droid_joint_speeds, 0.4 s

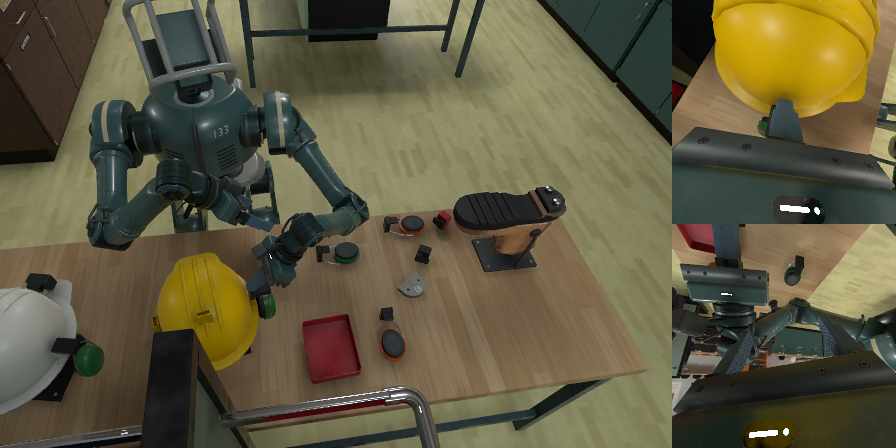R joints 83 -5 -40 82 -91 99 145, 397 138 355, -15 64 -75, -89 -43 -19, 92. L joints 54 32 -28 102 -96 95 -27, 488 110 203, 14 -64 -75, -98 -20 0, 0. Torso joints 319. Base. Camera 1004 187 1087, -60 13 -79, 16 99 4

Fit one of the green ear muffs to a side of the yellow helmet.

[0.00, 0.00, 0.00, -0.02, 0.00, 0.00, -0.01, 0.16, -0.07, 0.01, -0.02, 0.01, -0.03, -0.05, -0.04, 0.99, -0.001, 0.000, 0.000, 0.000]
